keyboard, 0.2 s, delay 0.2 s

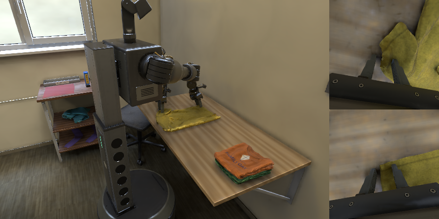R 261 705 1460, 35 93 15, 45 -2 -89, 37. L -35 706 1376, 2 100 -4, 45 -4 -89, 37. Base. Camera 723, -1 45 89, 100 1 0

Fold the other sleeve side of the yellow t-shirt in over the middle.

L> r1
